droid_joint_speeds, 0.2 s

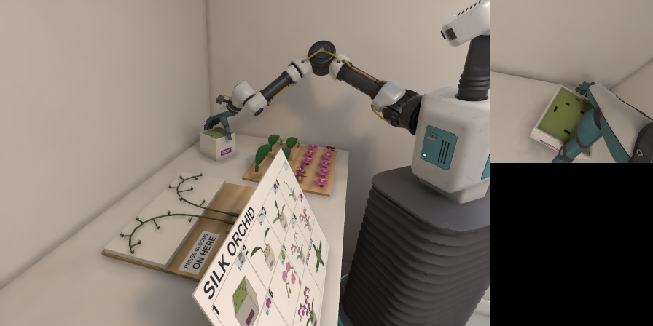R joints -30 126 85 78 -35 101, 570 -616 891, 16 8 -98, 43 -90 0, 96, tips 15 -29 113, 21 122 114, 4 123 115, -12 123 111, -29 119 91. Torso joints 204. Base. Camera 850 456 1333, -32 -83 -46, -94 35 2

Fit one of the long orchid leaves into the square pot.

[0.22, -0.02, 0.02, 0.16, -0.16, -0.24, 0.00, 0.000, 0.000, 0.000, 0.000, 0.000, 0.000, 0.000, 0.000, 0.000, 0.000, 0.000, 0.000, 0.000, 0.000, 0.000, 0.000, 0.000, 0.000, 0.00]
